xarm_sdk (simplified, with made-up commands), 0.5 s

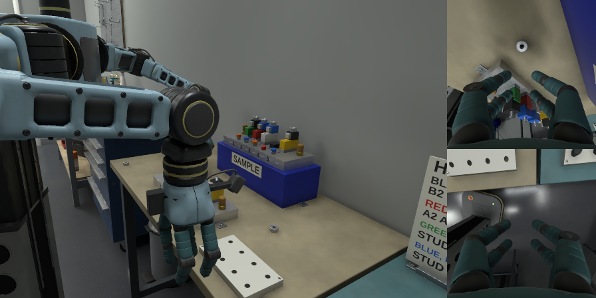R 297 -403 991, 0 0 -100, 27 -96 0, 32, tips 19 -24 131, 19 24 131, -19 24 131, -19 -24 131. L 395 238 934, -6 -31 -95, 95 -31 5, 30, tips 19 23 131, 19 -23 131, -19 -22 131, -19 23 131. Base. Camera 264 -788 1288, 20 93 -30, 98 -21 2
right.set_servo_cartesian([296.6, -403.3, 991.0, -180.0, -0.1, 16.0])
right.set_gripper_position(241)
right.move_thumb(19.0, -23.9, 130.7)
right.move_index(18.6, 24.0, 131.2)
right.move_middle(-18.6, 23.9, 130.7)
right.move_ring(-18.6, -23.9, 130.8)
left.set_servo_cartesian([394.6, 237.7, 933.5, 177.1, 18.2, 70.7])
left.set_gripper_position(232)
left.move_thumb(18.7, 23.3, 130.9)
left.move_index(18.6, -23.4, 130.9)
left.move_middle(-18.6, -22.5, 131.0)
left.move_ring(-18.6, 22.8, 131.2)
base.move(0.0, 0.0, 0.0)

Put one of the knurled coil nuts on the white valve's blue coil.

right.set_servo_cartesian([296.6, -403.4, 990.8, -180.0, -0.1, 16.0])
right.set_gripper_position(239)
right.move_thumb(19.0, -24.0, 130.6)
right.move_index(18.6, 23.6, 131.1)
right.move_middle(-18.6, 23.5, 130.6)
right.move_ring(-18.6, -24.0, 130.8)
left.set_servo_cartesian([408.3, 255.2, 903.1, 179.7, 21.9, 82.0])
left.set_gripper_position(230)
left.move_index(18.6, -23.6, 131.3)
left.move_middle(-18.6, -22.1, 130.8)
left.move_ring(-18.6, 22.0, 130.5)
